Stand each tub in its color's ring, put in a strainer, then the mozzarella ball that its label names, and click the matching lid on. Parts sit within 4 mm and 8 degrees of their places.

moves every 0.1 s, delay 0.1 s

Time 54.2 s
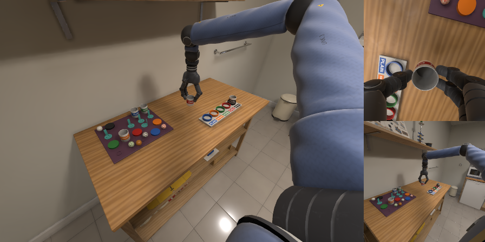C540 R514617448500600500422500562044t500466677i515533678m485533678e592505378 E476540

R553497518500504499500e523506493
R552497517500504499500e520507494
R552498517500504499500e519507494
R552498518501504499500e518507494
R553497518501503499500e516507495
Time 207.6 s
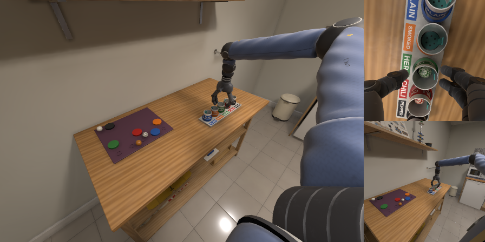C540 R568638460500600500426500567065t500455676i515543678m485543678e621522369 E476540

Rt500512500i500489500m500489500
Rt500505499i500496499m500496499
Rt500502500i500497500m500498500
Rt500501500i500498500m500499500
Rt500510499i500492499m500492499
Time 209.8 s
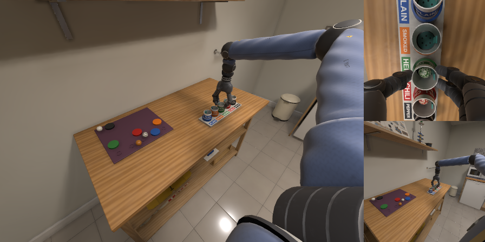C540 R568638460500600500438500579044t500466677i515532678m485534678e622524370 E476540

R499498499
hold
Rt500504499m500497499
Rt500501500i500499500m500499500
Rt500499500i500501500m500501500
Rt500498500i500502500m500502500
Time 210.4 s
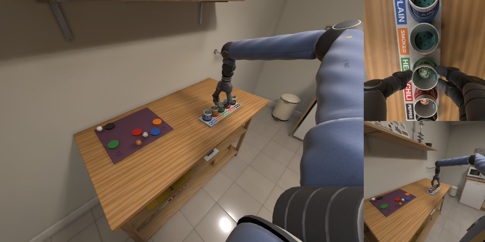C540 R568638460500600500440500580046t500465677i515533678m485534678e621524370 E476540

Rt500497500i500504500m500503500
Rt500496500i500505500m500504500
Rt500494500i500507500m500505500
Rt500495500
Rm500503500
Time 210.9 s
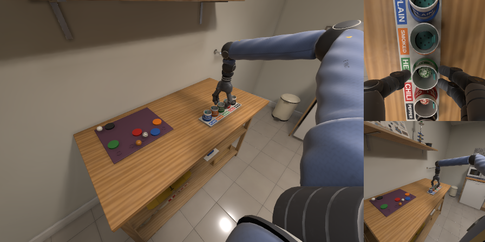C540 R568638460500600500440500580057t500459677i515539678m485539678e622524370 E476540

hold
R499497498
R499495498
R500491499
R500484499
R499479499
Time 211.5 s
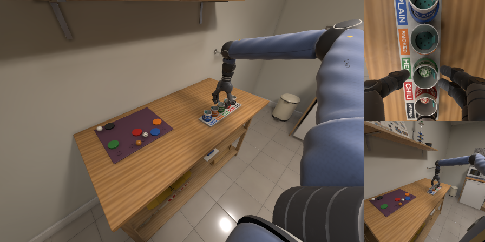C540 R568637460500600500440500580061t500457677i515541678m485541678e622523369 E476540

R499480499e496492500
R499484498
R499490498
hold
hold
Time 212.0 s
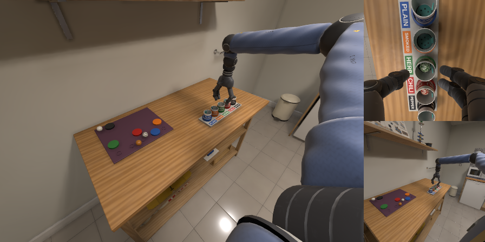C540 R568629460500600500440500580061t500457677i515541678m485541678e622520368 E476540

hold
R500493498501496500500t500492500i500508500m500508500
R501488498501491500500t500483500i500517500m500517500
R502488498500483501500t500477500i500524500m500523500
R503492497500475501500t500476500i500525500m500525500
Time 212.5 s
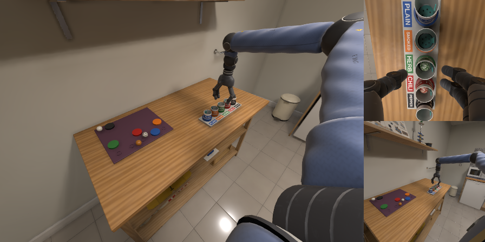C540 R568627460500600501433499574084t500446677i515552678m485552678e623518367 E476540

R504494497501467501500t500479500i500524500m500524500e503496497
R505495497501463502500e503494496
R506495496501461502500t500490499i500508499e502495497
R507496496500461502500t500493499e502497497
R507496496500461502500e500497499
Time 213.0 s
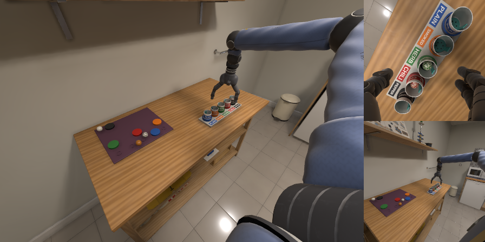C540 R570625459497600501404497527136t500421677i515580679m485580679e625516365 E476540

R507497496500461502500t500499500e498496500
R506497496499461502500t500501500e499504502
R506497496499461502500e498508505
R507498497499461502500e495503505
R507499497499461501500e489496506
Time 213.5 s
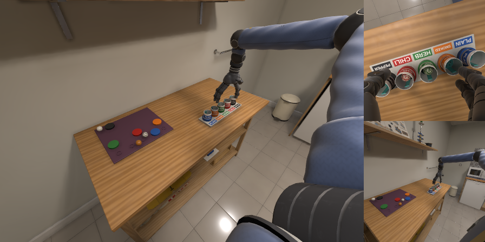C540 R574624458493600497410493457140t500417676i515580678m485580678e626515364 E476540

R506497496499461501500e486493507
R505497496498461501500e484491507
R506498496498461501500
R506498497498461500500
R506499496498461500500
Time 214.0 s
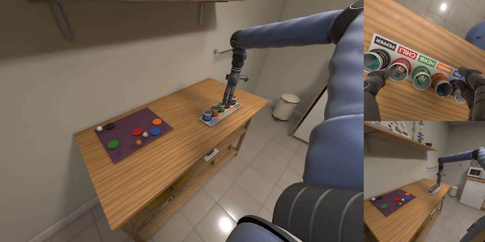C540 R578624457496599490461489408140t500418676i515580678m485580678e621510365 E476540

R505499496498461500500
R506499496498461500500
R506500496498460499500
R506501495498461499500
R505501496498460499500
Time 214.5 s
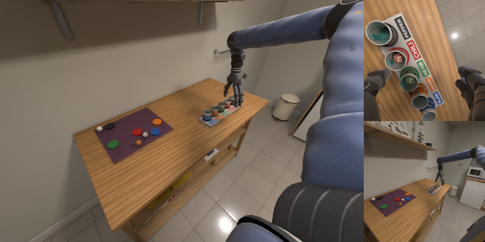C540 R581625455504599487531486406140t500418676i515580678m485580678e616508367 E476540

R505500496498461499500
R504501496498461498500
R504502496499464498500
R502504496499470498500
R502510497499481499500
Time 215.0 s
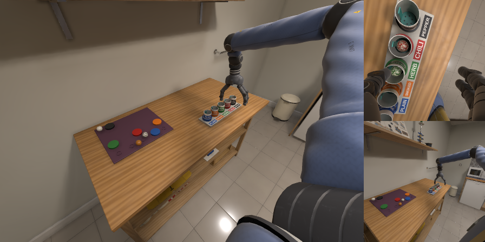C540 R584626454515599491584483449140t500418676i515580678m485580678e616507367 E476540

R501516498500491500500
R501515498
R500510498
R499506498
R499504499
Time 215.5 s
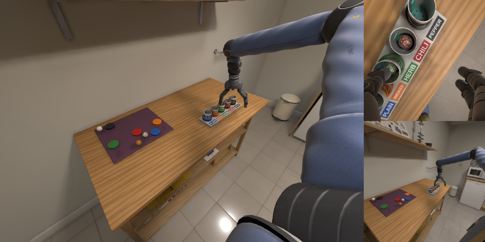C540 R585633453517598494592482465140t500418676i515580678m485580678e617510368 E476540

hold
hold
R501498498
hold
R501498498t500501500
